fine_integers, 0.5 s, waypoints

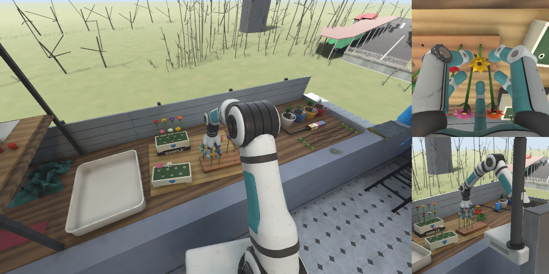R 645 36 169, 0 0 -100, 73 68 0, 51, tips 0 -33 147, 32 -10 146, 19 27 147, -20 27 147, -32 -10 146. Base. Camera 26 174 865, 73 -12 -67, -16 -99 0
64537,3562,16867,12493,28802,-65,5064,0,-3322,14653,3205,-1031,14639,1949,2672,14653,-1984,2719,14683,-3164,-1017,14646,0,0,0

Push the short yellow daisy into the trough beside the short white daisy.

64552,3570,15565,12496,28802,-63,3980,0,-2822,14653,2805,-931,14639,1649,2272,14653,-1656,2179,14686,-2631,-906,14650,-1,-1,0
